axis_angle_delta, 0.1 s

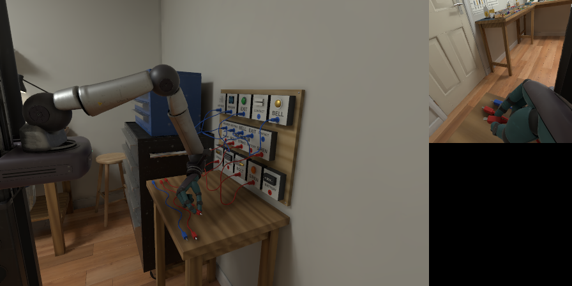R 467 -167 61, 13 -70 -70, -98 -20 1, 1, tips 14 34 124, 16 56 125, 6 44 66, -10 40 59, -21 40 53. Base. Camera 200 -785 456, 46 86 -23, 89 -46 4

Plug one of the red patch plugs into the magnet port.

position: -1.2 4.2 2.6; rotation: 0.01 0.09 1.00 12.6; gripper: 0.0; thumb: 0.2 1.1 -0.3; index: 0.2 -1.1 -0.3; middle: 0.0 0.0 -0.3; ring: 0.0 0.1 -0.1; little: 0.0 0.1 -0.2
base: 0.0 0.0 0.0
